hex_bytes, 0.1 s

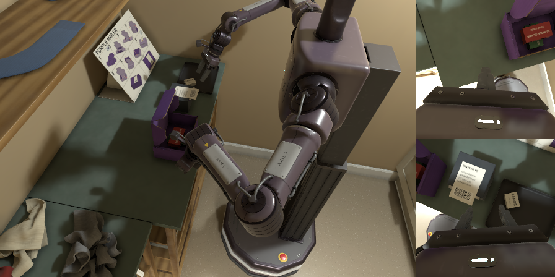R -2 895 1203, -44 89 -13, -28 1 96, 59. L -61 898 653, -36 91 22, 52 0 85, 0. Base. Camera 1823, 3 75 66, 100 -4 0

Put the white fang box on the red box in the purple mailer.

78793585882F85D797765800800800800800800FF2800800800
